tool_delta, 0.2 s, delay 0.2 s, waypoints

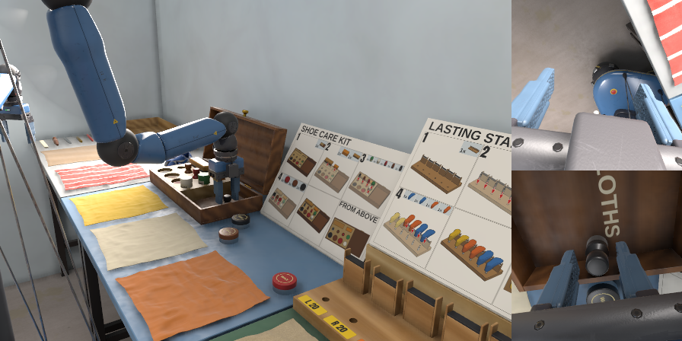R -88 493 1242, 0 100 0, 84 0 54, 44. L -845 381 1534, 0 100 0, 98 0 -21, 94. Base. Camera 548, 0 31 95, 100 0 0

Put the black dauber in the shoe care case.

R500500506500500499500 L500500500 B500500500
